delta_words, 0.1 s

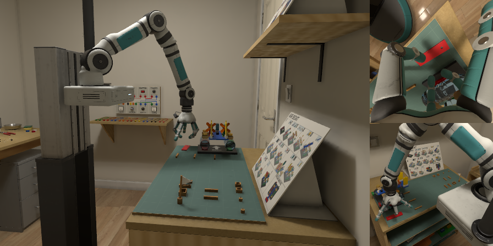R 12 314 1488, 0 100 -1, 98 0 -20, 44, tips 0 -32 135, 112 -37 129, 17 24 132, -17 24 132, -111 -36 131. Base. Camera 1245, 0 15 99, 100 -1 0

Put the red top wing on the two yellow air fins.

R right 0 open 1t500500497i501500500m500500500r500499500l498500498
